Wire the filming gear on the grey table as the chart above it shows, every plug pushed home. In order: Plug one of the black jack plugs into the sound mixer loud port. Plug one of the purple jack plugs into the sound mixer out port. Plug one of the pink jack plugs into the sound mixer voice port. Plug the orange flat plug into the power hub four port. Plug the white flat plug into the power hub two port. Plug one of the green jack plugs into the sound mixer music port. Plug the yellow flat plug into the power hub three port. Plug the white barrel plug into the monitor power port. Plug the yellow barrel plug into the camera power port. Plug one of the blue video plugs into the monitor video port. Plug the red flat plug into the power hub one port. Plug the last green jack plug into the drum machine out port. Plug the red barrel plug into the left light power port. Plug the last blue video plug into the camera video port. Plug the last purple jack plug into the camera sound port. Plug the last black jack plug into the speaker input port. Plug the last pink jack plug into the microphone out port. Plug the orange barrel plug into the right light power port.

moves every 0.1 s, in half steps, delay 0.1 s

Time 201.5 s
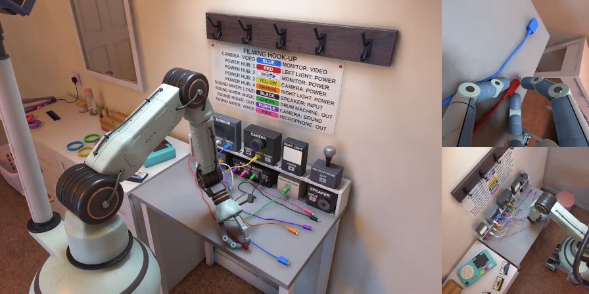C530 R510710449543567440449463422020t500482646i516509647m484509647e471583474

Rt500499500i498499499m502498499
Rt500503498i495497496m507495495
Rt500506497i491495494m511492493
Rt500508496i490494494m512491492
Rm510490493
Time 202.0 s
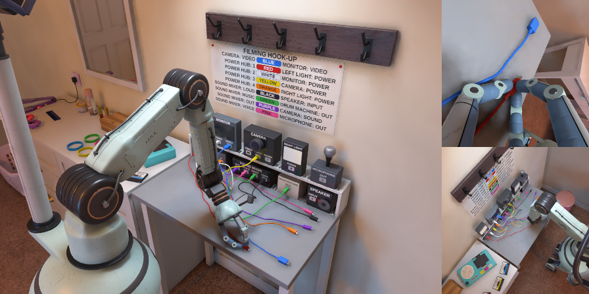C530 R509711449544567440449463422006t500487645i507504644m490508646e471584474

R500498500i496498498
R500492500
R500482500t500506498i499499500m508491495
R500472500t500505498i501501501m506491496
R500468500
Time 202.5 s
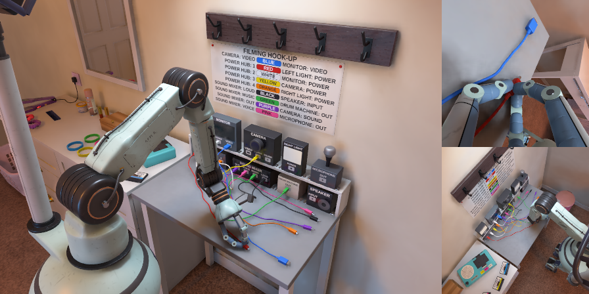C530 R509709449543567440449463422004t500487645i504502642m490508646e471582474

R498472499
R500484500i499499499m506491495
Rt500503498i502501501m503494497
hold
hold
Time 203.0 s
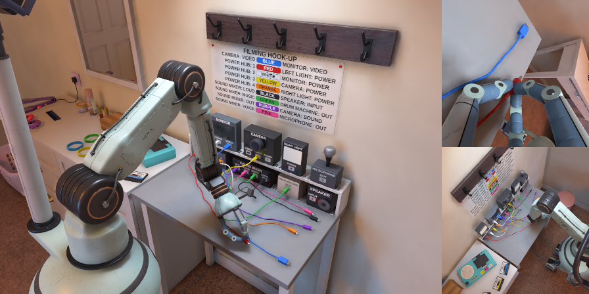C530 R509703449543567440449463422005t500487646i504503643m489507646e469577472

R488494521500490500500t500504498m503494497
R477488546498480499500
R468482567498472499500t500505498
R461480579498466499500
R459478585498462499500
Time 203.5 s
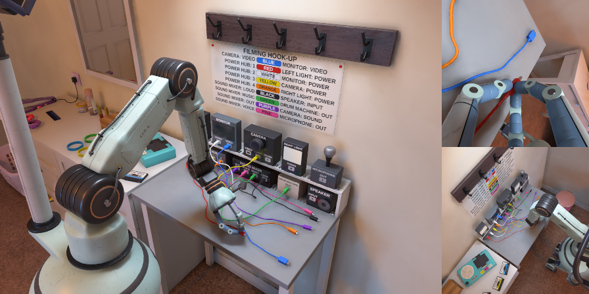C530 R506702456550566444457463418006t500486646i506504644m489507646e462575476

R459478585498462499500m504493497
R459478585498462499500
R461478586498462499500
R460480583500464497500
R460480583500464497500
